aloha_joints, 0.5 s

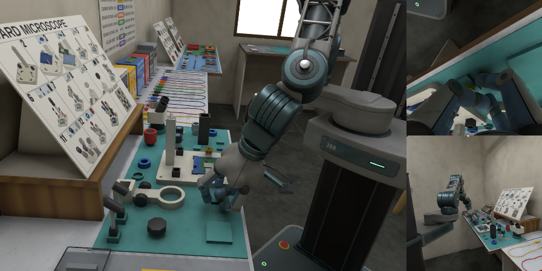R joints 89 -112 47 96 25 41 40, 455 -123 806, 1 -34 -94, 84 -50 19, 0, tips 0 18 135, 15 0 157, 0 35 158, -46 0 159. Torso joints 592. Base. Camera 868 204 1215, -64 -63 -43, -72 69 7
[1.558, -1.959, 0.822, 1.683, 0.432, 0.722, 0.692, 0.00, 0.000, 0.018, 0.135, 0.015, 0.000, 0.157, 0.000, 0.035, 0.158, -0.046, 0.000, 0.159, 0.592, 0.000, 0.000, 0.000]

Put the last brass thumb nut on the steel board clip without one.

[1.553, -1.957, 0.774, 1.695, 0.446, 0.756, 0.674, 0.00, 0.000, 0.018, 0.136, 0.016, 0.000, 0.158, 0.000, 0.035, 0.158, -0.046, 0.000, 0.158, 0.592, 0.000, 0.000, 0.000]
